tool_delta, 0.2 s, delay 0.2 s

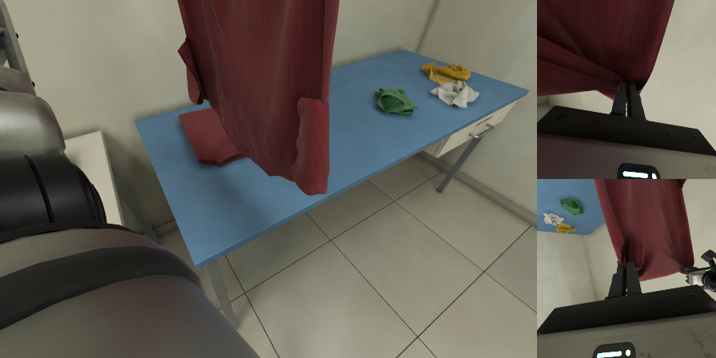R 59 -107 340, 6 42 90, -100 0 6, 4. L -171 -180 646, 6 17 98, -100 -1 6, 5. Base. Head 42 45. Camera 1364, 0 71 71, 100 0 0

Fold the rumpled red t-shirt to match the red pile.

R500500500500500500496 L500500500500500500499 B500500500 E499500
